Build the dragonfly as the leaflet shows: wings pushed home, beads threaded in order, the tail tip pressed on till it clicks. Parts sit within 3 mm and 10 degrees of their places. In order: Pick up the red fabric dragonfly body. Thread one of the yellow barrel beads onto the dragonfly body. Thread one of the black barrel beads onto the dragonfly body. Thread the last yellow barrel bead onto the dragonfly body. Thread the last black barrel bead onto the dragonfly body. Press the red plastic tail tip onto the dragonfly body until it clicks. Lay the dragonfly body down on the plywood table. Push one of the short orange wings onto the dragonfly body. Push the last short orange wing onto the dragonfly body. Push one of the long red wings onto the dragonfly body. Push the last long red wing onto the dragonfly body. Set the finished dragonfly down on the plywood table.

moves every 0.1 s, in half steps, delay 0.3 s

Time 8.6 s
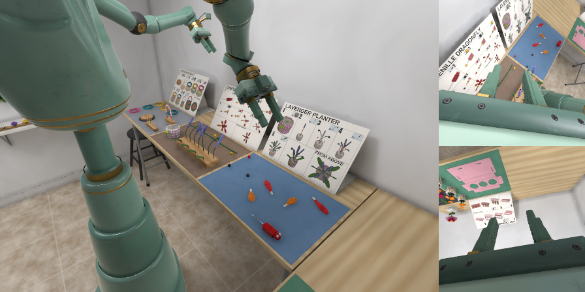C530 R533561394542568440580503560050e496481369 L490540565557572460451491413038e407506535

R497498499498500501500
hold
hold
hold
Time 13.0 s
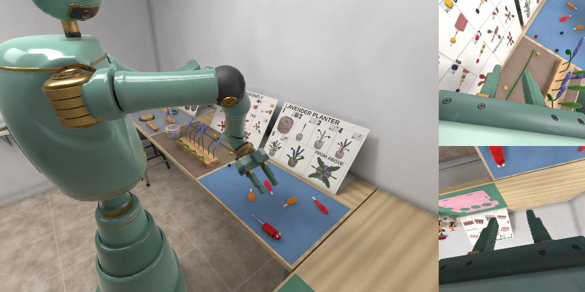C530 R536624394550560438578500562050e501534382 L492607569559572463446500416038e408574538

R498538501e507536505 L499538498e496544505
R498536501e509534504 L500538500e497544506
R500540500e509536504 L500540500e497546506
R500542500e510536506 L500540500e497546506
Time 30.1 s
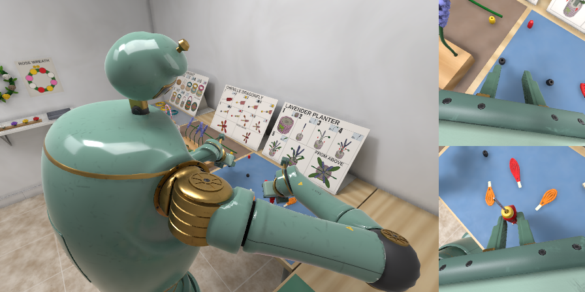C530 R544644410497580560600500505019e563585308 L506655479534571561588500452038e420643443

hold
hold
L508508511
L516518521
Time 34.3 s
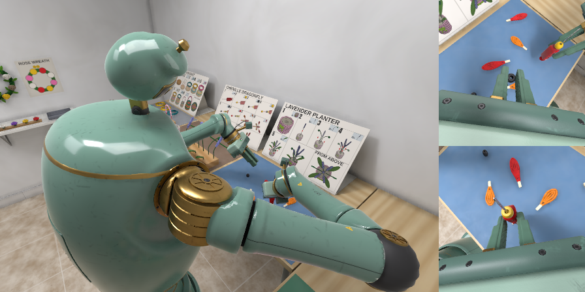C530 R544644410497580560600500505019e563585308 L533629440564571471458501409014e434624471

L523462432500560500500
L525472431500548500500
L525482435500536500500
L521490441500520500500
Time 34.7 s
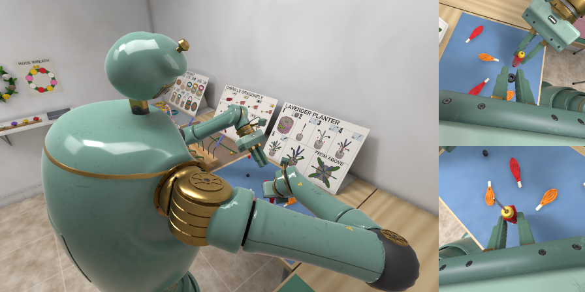C530 R544644410497580560600500505019e563585308 L539621424542571444420501440014e450616470

L516498453500508500500
L509500475
hold
hold
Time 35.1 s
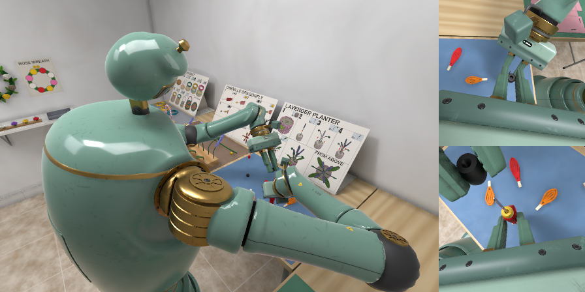C530 R544644410497580560600500505019e563585308 L543618412528572436408500460014e464609464

hold
L501502497501500497500
L504504495
L503506496
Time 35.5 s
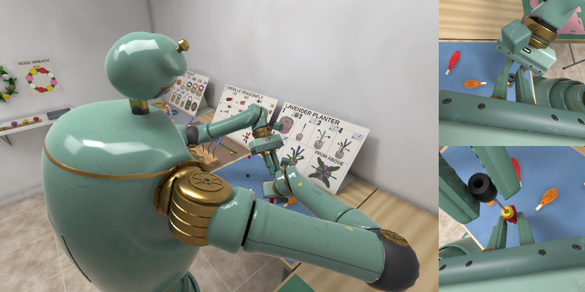C530 R544644410497580560600500505019e563585308 L544618409527572436408500461014e466609462

L500506500
L498508501
L500512500
L499518498
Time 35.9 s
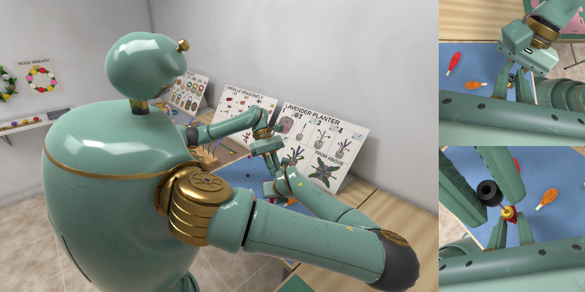C530 R544644410497580560600500505019e563585308 L545619408528572436408502461014e466610461

L499524498
L498530501
L498534501
L500532500e491520487
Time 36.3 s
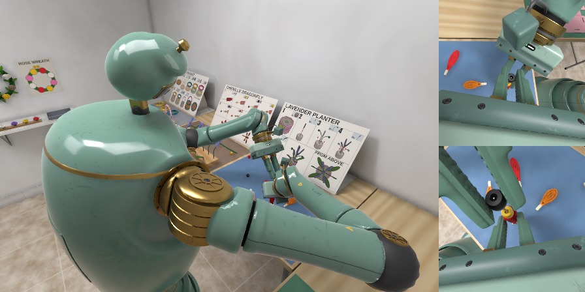C530 R544644410497580560600500505019e563585308 L545622408528571436408501461014e465611460

L499524498e494516488
L499512498e495510496
L498504501502498499514e499504498
hold
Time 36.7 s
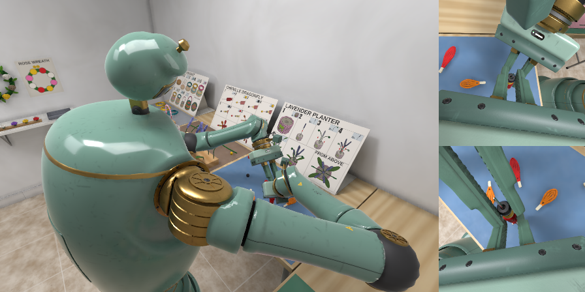C530 R544644410497580560600500505019e563585308 L545630408528571436408501461014e463615458

L500500500500500500500
hold
hold
L497498499
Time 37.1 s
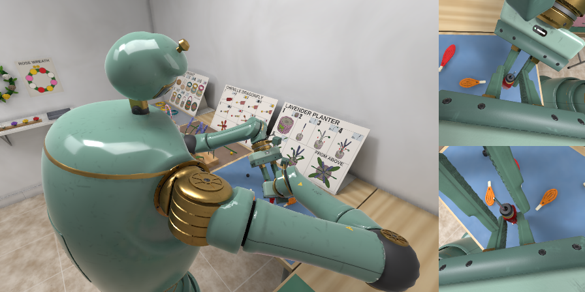C530 R544644410497580560600500505019e563585308 L545631408529572437408502460028e462617458

hold
hold
hold
L491480518
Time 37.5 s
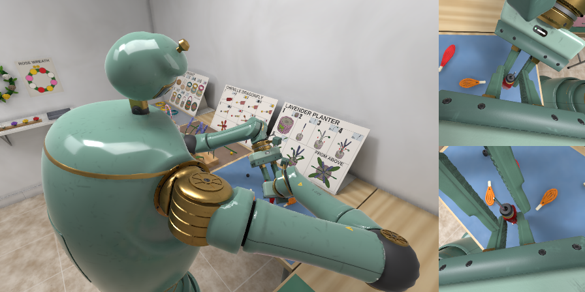C530 R544644410497580560600500505019e563585308 L545631408529572436408502461028e463617458

L484462538501496502500
L479472551506480511500
L480494558508464520500
L483512558510454524500
L484522556511448526500
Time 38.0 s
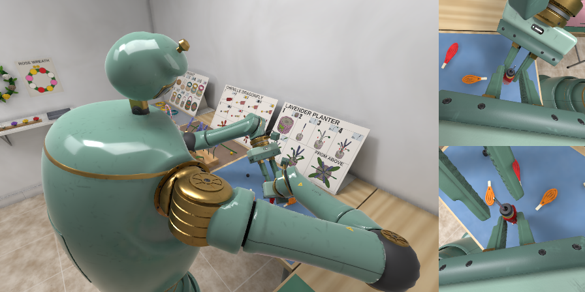C530 R544644410497580560600500505019e563585308 L544628411529572437408502460028e461615461

L483524554512446528500
L483524554512448528500
L482526552512448528500e495482516
L481526555514446527500
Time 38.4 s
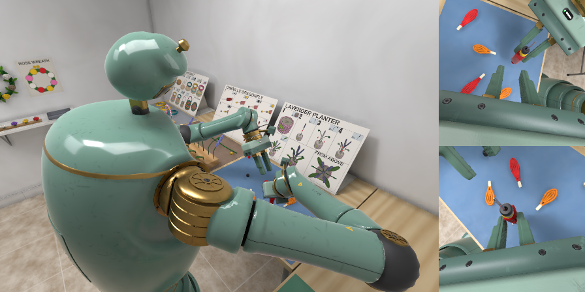C530 R544644410497580560600500505019e563585308 L540629425535582454428491431028e456611470

L481526555513446525500
L479524556512446523500
L479526556513444520500
L479524556515444517500
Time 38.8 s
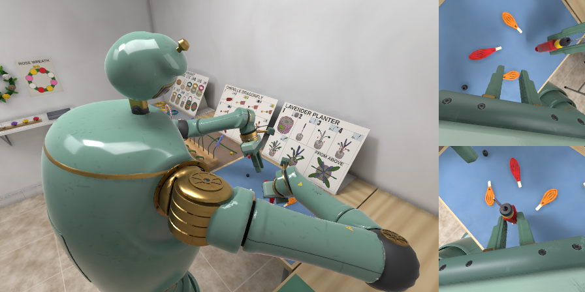C530 R544644410497580560600500505019e563585308 L536634437531592476465488407028e454607475

L479524559515444512500
L478526561515442508500
L478526561516442505500
L478524561519442501500e493502504
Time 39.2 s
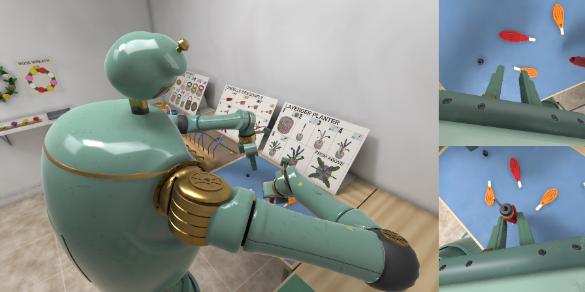C530 R544644410497580560600500505019e563585308 L532640448523597494503494400028e453602478

L480524560521442496500
L478526561521444493500
L478524561524446490500
L478524561527446486500
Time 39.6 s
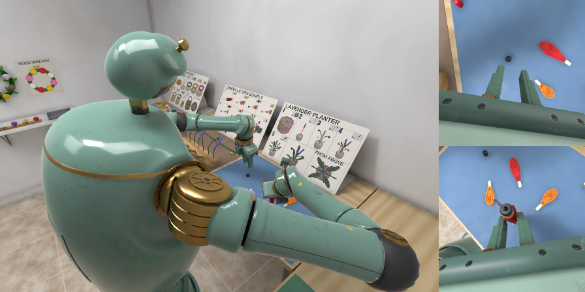C530 R544644410497580560600500505019e563585308 L528646462516598515546506411028e451601480

L480522560526448484500
L478520561526448484500
L475520565528448485500
L473518568528448485500
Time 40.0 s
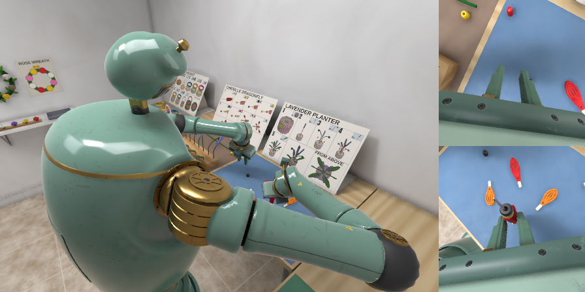C530 R544644410497580560600500505019e563585308 L523652478510591540583515446028e449602480

L469514575527450483500
L466510578526452484500
L468506573520460487500
L473502561516470492500
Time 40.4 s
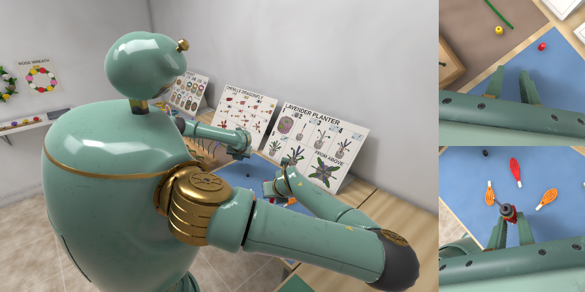C530 R544644410497580560600500505019e563585308 L517657493499580559598511486028e448605479

L484498535511484494500
hold
L497498499500500500500
hold
